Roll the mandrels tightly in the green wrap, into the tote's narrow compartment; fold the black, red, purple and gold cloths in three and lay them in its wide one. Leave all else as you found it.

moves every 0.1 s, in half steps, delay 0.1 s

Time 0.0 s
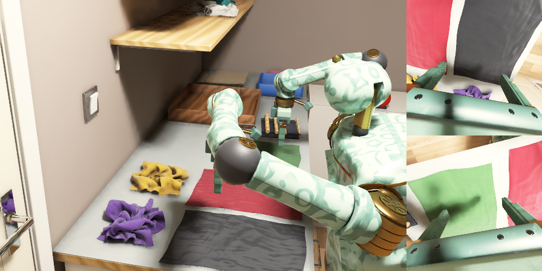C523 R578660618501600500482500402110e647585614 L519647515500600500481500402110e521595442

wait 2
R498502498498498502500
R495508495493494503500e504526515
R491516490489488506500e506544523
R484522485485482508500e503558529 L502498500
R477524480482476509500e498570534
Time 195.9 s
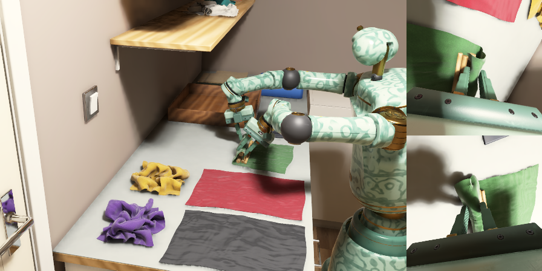C523 R551679662529595493593470477025e597625702 L543676627444582513420443519020e573620548

R506496499
R506496499
R506498499
hold
hold
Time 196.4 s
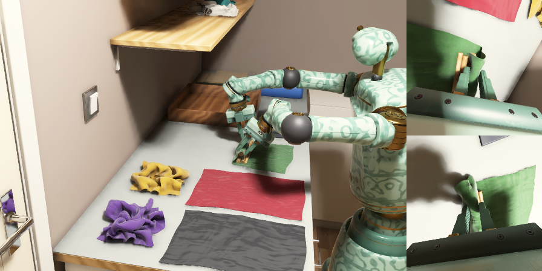C523 R552679662530595493593469477021e597625704 L543676627445582514420443520020e573620547

R500498498500500500492
hold
R502498500
hold
hold
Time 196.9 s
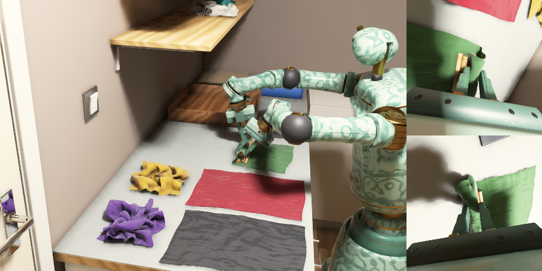C523 R552679662530595493593469478020e597625704 L543676627445582514420443520020e573620547

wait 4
L500498500500498500512
L496498499498498498518
L494496499496498487500
L496496501494498475506
L496496501491498466500
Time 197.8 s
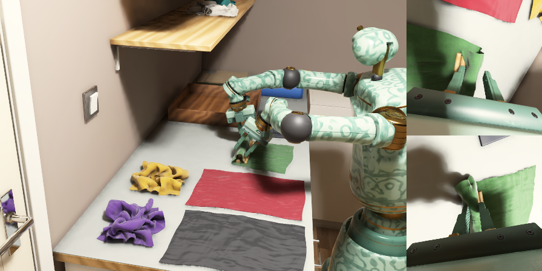C523 R552679662530595493592469477020e597625704 L542676627450586511417449520044e573619548

L496496501492500464506
L496496501491500466500
L496496499493500466500
L498496500493500468500
L498496500495500471500
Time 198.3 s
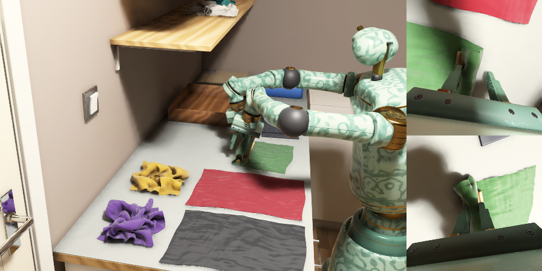C523 R552679662530595493592469477020e597625704 L541675627480598504405480523050e573617554

L500496502494500473500
L500498500494498475503
L498498500492498474500
L498498500492500474500
L500498500494500473500
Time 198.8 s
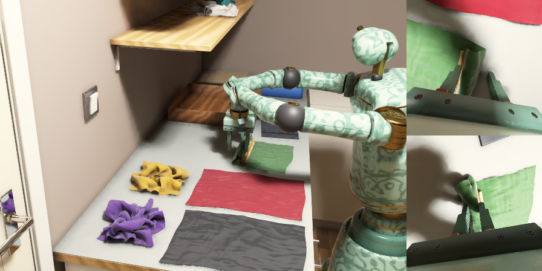C523 R552679662530595493592469477020e597625704 L540675628506600498403506523053e572617563

L500498500494500475500
L500498500496500485500
hold
hold
L498502500499500496500
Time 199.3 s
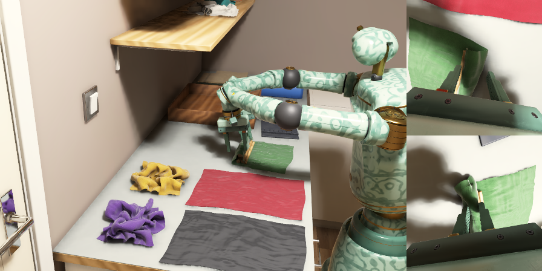C523 R552679662530595493592469477020e597625704 L540675628520598495405521523053e573619572

L494504501498500489497
L491504503496500487500
L494502501496500487500
L500504500
L504506499
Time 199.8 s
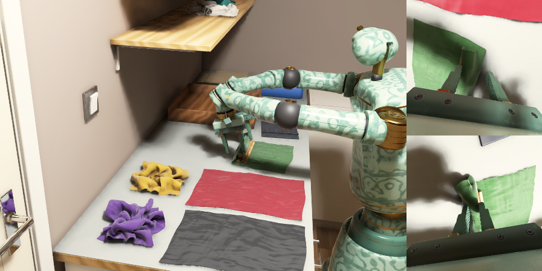C523 R552679662530595493592469477020e597625704 L538676628530595493408531522050e574621580

L505506497e497512493
L504506499500500500497
L506508499
L506506499500500500493
L506502499
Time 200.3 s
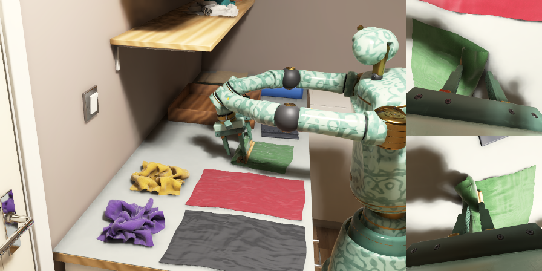C523 R552679662530595493592469477020e598625704 L539678628530595492408531523042e574623580

L506500499500500502495
L509498497
L509498497500500500494
L508498499
L506498499500500500494
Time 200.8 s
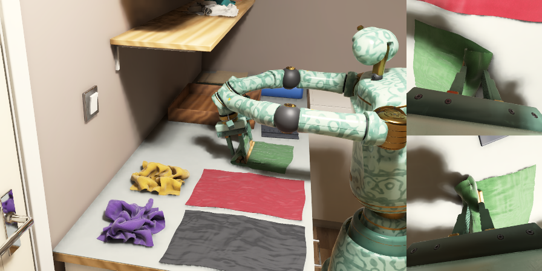C523 R552679662530595493592469477020e598625704 L541678627530595492408531523032e573623577

L508496499
L509496497500498500494
L509496497
L506496499
hold
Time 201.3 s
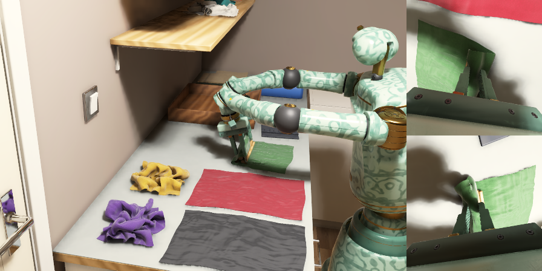C523 R552679662530595493592469477020e598625704 L543677627530595492408531522020e573622575

hold
L502500498500500500492
hold
L502498500500500502497
L502498500
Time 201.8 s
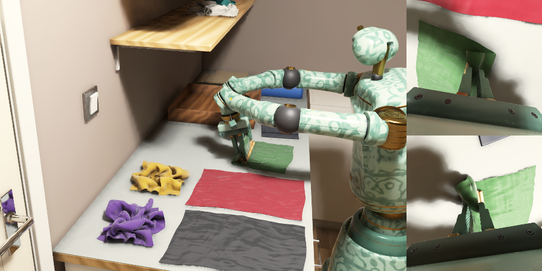C523 R552679662530595493592469477020e598625704 L543677627530595492407531522008e573622574

hold
hold
L500500500500500500497
hold
L502498500500500500497
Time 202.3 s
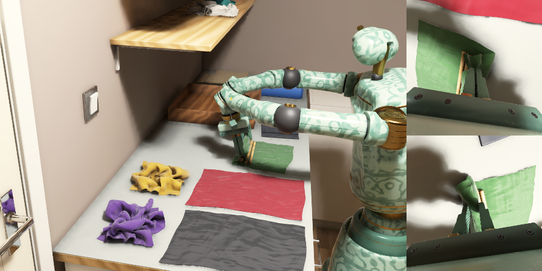C523 R552679662530595493592469477020e598625704 L543677627529595492407530522002e573622574

hold
hold
hold
R500498498496502501500 L500498500
R500498498492502501500 L500496500
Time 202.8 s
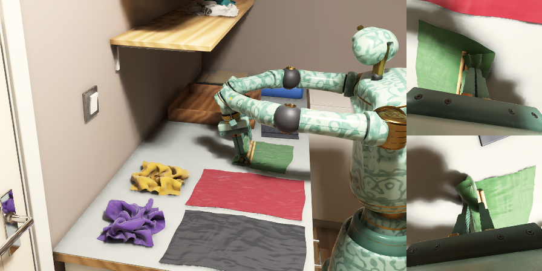C523 R552679662530595493592469477020e598625704 L543677627530595492407531522002e573622574

R502498500491502503500 L500494500
R502498500491504503500 L500494500
R500498500489504502500 L500494500
R500498500489502502500 L500494500
R502498500491502503500 L498494500
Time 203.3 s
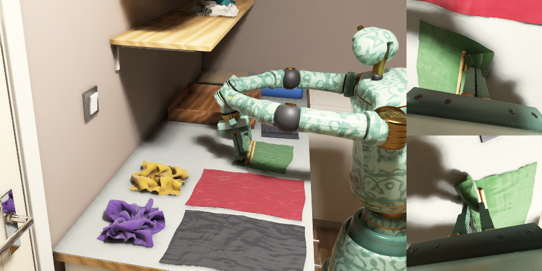C523 R552679662528595484592469477020e599626707 L543676627530595492407531522002e573622575

R502498498491504503500 L498494500
L500496500
hold
hold
hold
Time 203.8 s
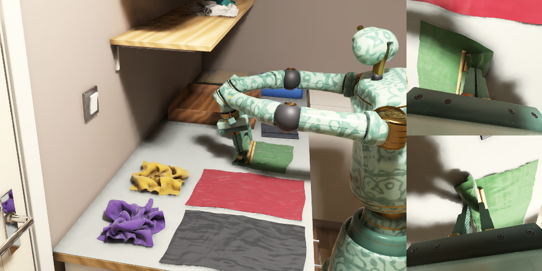C523 R552679662526594479592470477020e600627710 L542675627530595492407531522002e573621575

L500498500502502500510
L500500500502502500522
L500500500
L500500502500500498512
L500498502
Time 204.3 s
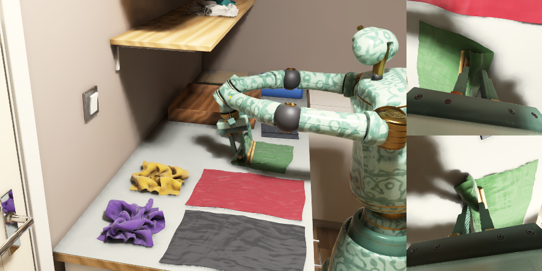C523 R552679662526594479592470477020e600627710 L542675627530595493408530523035e573622575

L500500500
L500504498
L504510499
L504514499
L504514499500500500503
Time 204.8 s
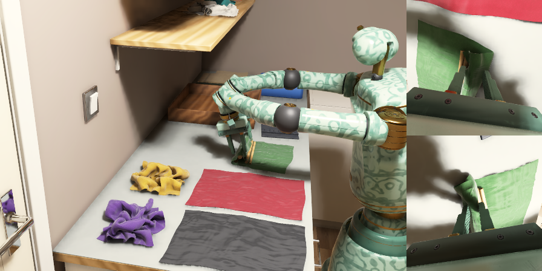C523 R552679662526594479592470477020e600627710 L542677627530595493408531523036e573622576

L506514499
L506512499
L504508499
L502502500500500500497
L502498500500500500509
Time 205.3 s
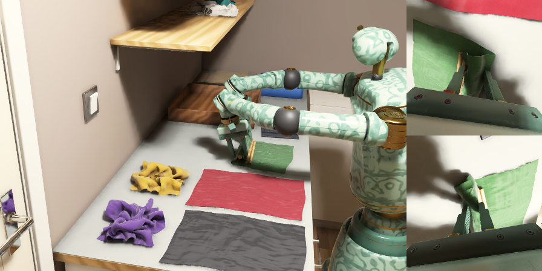C523 R552679662526594479592470477020e600627710 L543680627530595493408531523037e573624575

L502498500
hold
hold
hold
L502498500500500500496
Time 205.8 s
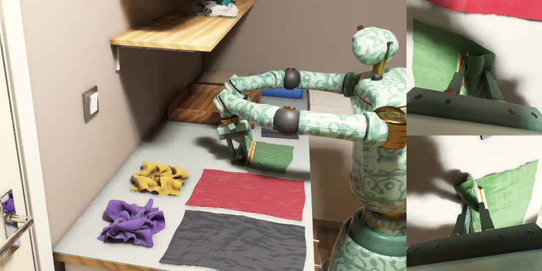C523 R552679662526594479592470477020e600627710 L543680627530595493408531523038e573625575

L504498499500500502492
hold
L502498498500500500495
L502498498
L504498499500500500495
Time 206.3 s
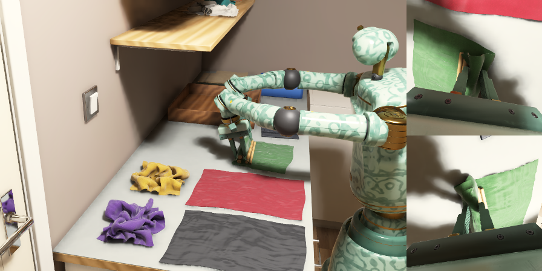C523 R552679662526594479592470477020e600627710 L543680627530595493408531523025e573624574

hold
hold
L502498500500498500492
hold
hold
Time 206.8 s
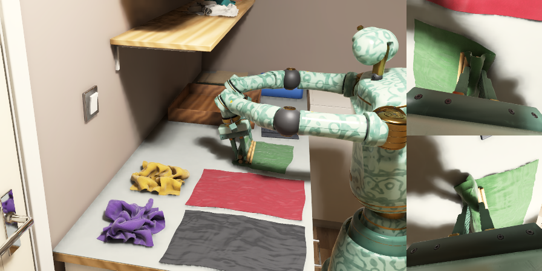C523 R552679662526594479592470477020e600627710 L544680627530595493408531523020e573624574

hold
hold
hold
hold
R502496500 L502494500500498502500
